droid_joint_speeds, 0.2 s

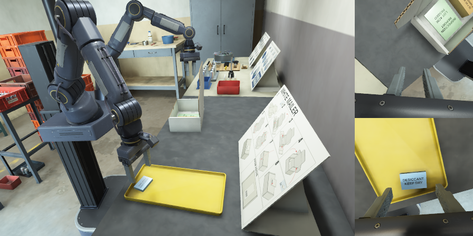R joints 10 35 -34 103 6 34 -17, 390 -441 71, 0 0 -100, -40 -92 0, 78. L joints -4 38 -13 77 -2 65 -61, 547 248 202, -1 -18 -98, -82 -56 11, 31. Torso joints 573. Base. Camera 609 -971 541, -12 88 -46, 99 9 -9

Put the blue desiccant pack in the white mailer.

[0.20, 0.26, 0.15, -0.03, 0.11, -0.25, -0.08, 0.29, 0.00, 0.00, 0.00, 0.00, 0.00, 0.00, 0.00, 0.72, 0.000, 0.000, 0.000, 0.00]
